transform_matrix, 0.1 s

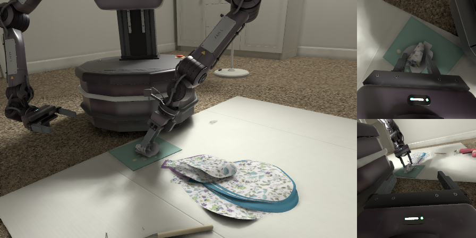R 300 -248 111, 40 91 -7, 91 -40 -11, 110. L 351 55 47, 0 -54 -84, -93 31 -20, 48. Camera 1169 144 449, -93 2 -37, 3 100 -3
right matrix: 0.127 0.909 0.398 0.300 0.018 -0.403 0.915 -0.248 0.992 -0.109 -0.067 0.111; gripper: 0.110
left matrix: -0.368 -0.930 -0.001 0.351 -0.781 0.310 -0.542 0.055 0.504 -0.199 -0.840 0.047; gripper: 0.048

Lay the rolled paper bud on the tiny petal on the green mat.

right matrix: 0.128 0.909 0.398 0.300 0.018 -0.403 0.915 -0.248 0.992 -0.110 -0.068 0.111
left matrix: -0.366 -0.931 -0.002 0.351 -0.781 0.308 -0.542 0.065 0.505 -0.197 -0.840 0.079; gripper: 0.069
